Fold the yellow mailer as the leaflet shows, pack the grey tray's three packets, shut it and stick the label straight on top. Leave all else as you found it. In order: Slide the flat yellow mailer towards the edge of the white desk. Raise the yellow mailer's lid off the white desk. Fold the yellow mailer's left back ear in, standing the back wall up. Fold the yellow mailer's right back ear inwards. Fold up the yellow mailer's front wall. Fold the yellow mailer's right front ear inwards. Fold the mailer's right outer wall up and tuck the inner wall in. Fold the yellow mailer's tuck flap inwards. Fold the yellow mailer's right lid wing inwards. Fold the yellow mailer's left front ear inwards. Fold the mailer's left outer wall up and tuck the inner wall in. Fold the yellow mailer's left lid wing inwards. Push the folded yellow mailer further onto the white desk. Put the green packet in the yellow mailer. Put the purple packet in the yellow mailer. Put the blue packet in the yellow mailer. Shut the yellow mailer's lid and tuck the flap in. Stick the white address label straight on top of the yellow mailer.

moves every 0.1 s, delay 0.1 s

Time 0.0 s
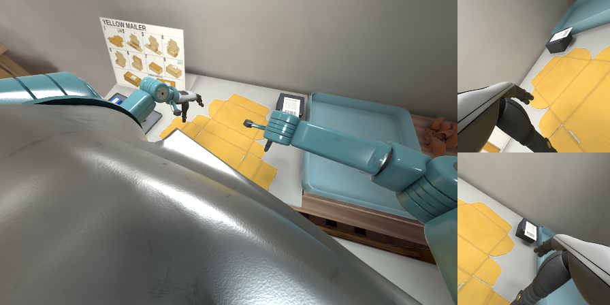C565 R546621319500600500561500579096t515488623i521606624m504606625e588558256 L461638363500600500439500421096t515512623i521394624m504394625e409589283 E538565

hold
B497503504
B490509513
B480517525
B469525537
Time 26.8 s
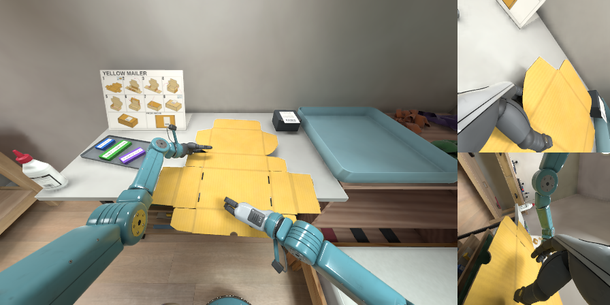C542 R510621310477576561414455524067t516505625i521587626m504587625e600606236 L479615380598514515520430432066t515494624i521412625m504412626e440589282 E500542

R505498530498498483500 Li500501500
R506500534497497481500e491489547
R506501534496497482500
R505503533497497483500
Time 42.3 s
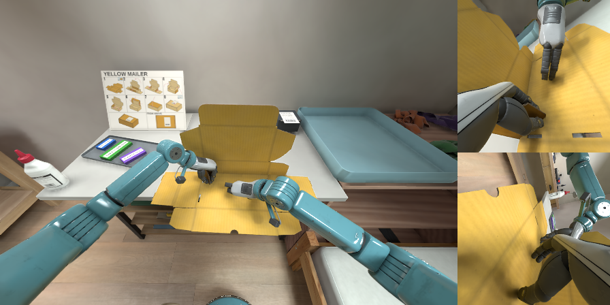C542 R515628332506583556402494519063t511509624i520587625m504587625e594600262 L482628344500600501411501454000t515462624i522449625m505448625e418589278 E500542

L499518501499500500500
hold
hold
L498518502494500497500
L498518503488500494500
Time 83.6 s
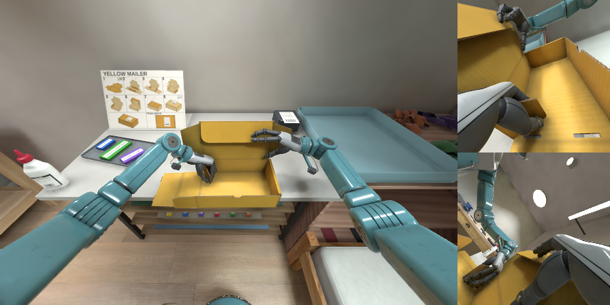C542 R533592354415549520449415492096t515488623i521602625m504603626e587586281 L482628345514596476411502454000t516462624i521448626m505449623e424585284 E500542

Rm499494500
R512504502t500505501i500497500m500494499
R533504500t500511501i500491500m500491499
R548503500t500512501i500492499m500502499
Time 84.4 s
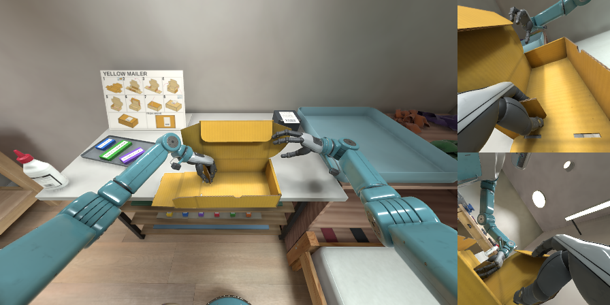C542 R553593353416550520447415493080t515503625i521592626m505605625e594581281 L482628345515596475411502454000t516462624i521448626m505449622e424584284 E500542

R533504504493505488500t500504500i500498500m500497501
R530504504491507486500t501515500i500491500m500492501e523490492
R525505505490508486500t500501500i500499500m500495500
R521506505490509486500m500491500
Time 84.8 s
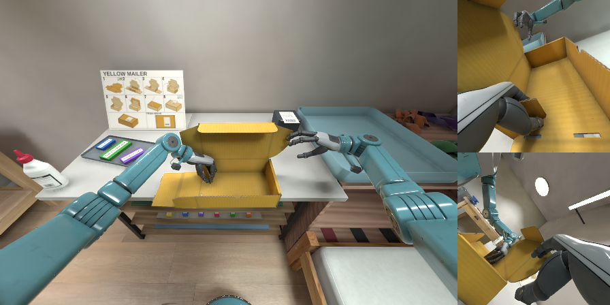C542 R569594354428566521433426507065t516512625i521584626m504599626e603575279 L482628345514596476411502454000t516462624i521448626m505449623e424585283 E500542

R517506506490509486500m500489500
R513507508491510488500m500491500
R508508512493511490500
R503509519494510491500t500499500
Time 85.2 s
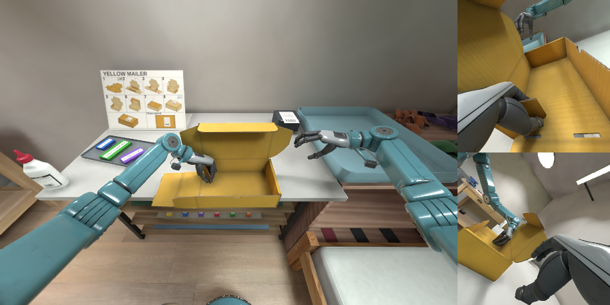C542 R576597355443580520424440523066t515507625i521587625m504589626e608574276 L482628345514596476411502454000t516461624i521448626m505449623e424585284 E500542

R498510530496509494500
R486508531499507497500
R470505520
R469502508500501499500
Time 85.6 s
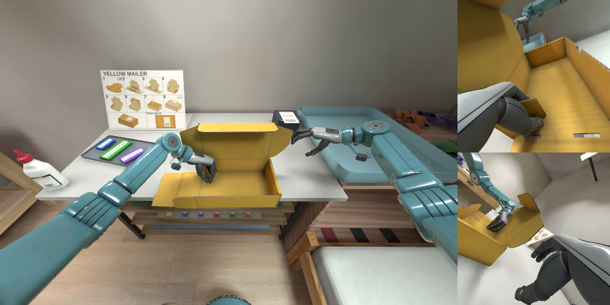C542 R575600365453585521423448537066t515507625i521587625m504588625e604571281 L482628345514596476411502454000t516462624i521448626m505449622e424585283 E500542

R483501503
hold
hold
R497501489
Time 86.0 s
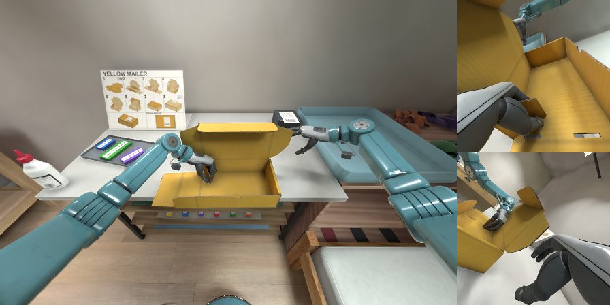C542 R567600367454586522423449537066t515507625i521587625m504588625e602573281 L482628345514596476411502454000t516462624i521448626m505449623e424585284 E500542

R494501475500501500500e525515470
R495500466500502500500
R494500465500502500500
R489500467500502501500
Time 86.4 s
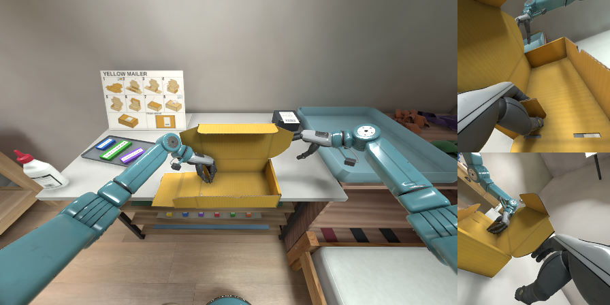C542 R565600356455586523423449539066t515507625i521587625m504588625e613579267 L481628345514596476411502454000t515461624i521448626m505449623e424585283 E500542

R484499469500502501500i501500500
R477499475500503500500
R470500483500503500500
R466500491500502501500
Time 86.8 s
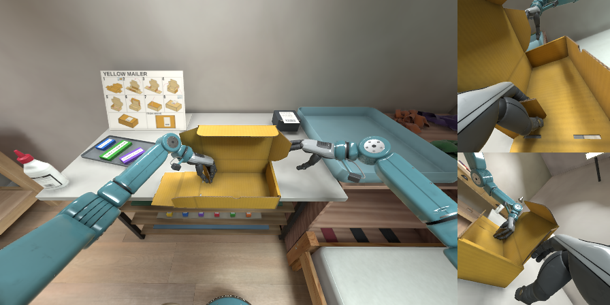C542 R559600345456586525425449542066t515507625i520586625m504588625e618581258 L481628345514596476411501454000t515462624i521448626m505448623e424585284 E500542

R464501497500502501500i502502500
R466501505500503500500i502503500
R470502513500503500500i501501500e489502516
R476502519500503500500i499500500
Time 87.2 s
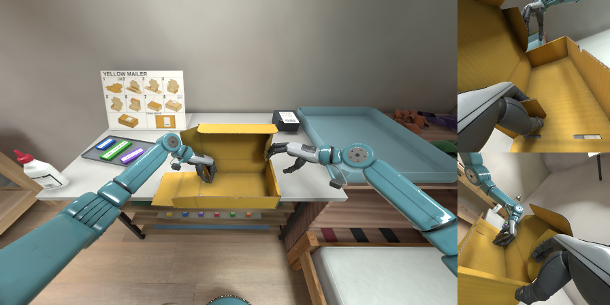C542 R546600342456586527427449546065t515506625i522587625m504586625e616582258 L481628345514596476411501454000t515462624i521448626m505449623e424585284 E500542

R482502521m500502500
R489501518500502500500
R495501514m500503500
R498502509
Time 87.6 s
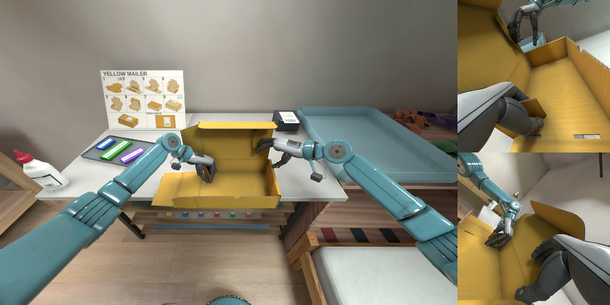C542 R538600349457586529429448548065t515506625i521588625m504586625e610583265 L482628345514596476411502454000t516462624i521448626m505449623e424584284 E500542

hold
Rm499504500
R500501502499500499500
hold
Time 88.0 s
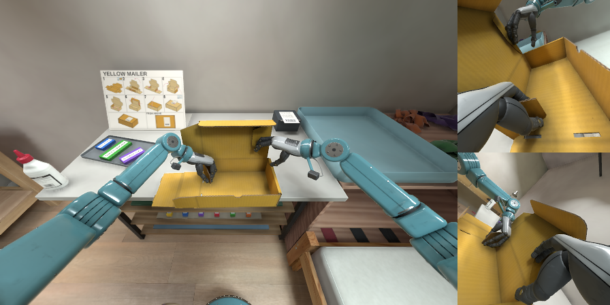C542 R537600351457585529429448548066t515506625i521587625m505586625e610583266 L482628345514596476411502454000t516462624i521448626m505449622e424584284 E500542

hold
hold
R500502498m499504500
R498502484498500498500
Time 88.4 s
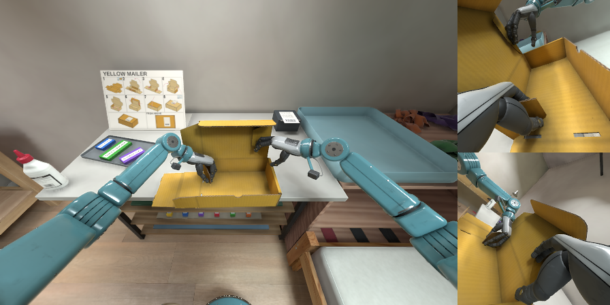C542 R537600350458586529429449549066t515506625i521587625m504588625e610583266 L482628345515596475411502454000t516462624i521448626m505449622e424584284 E500542

R495502467497499496500
R493502454496499494500
R492503451496499494500m500500501
R495502469497499496500m501498501
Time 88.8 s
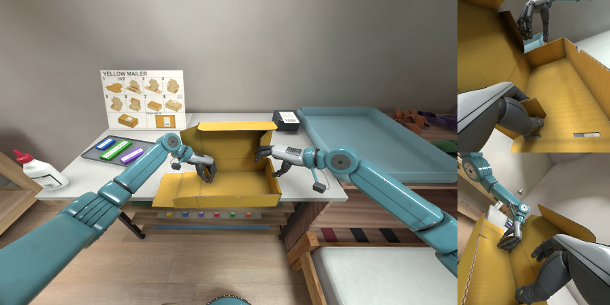C542 R535600335463589525426455550068t515506625i521587625m503590625e616581260 L482628345515596476411502454000t516461624i521448626m505449622e424584284 E500542

R498501490m501497500
hold
hold
hold
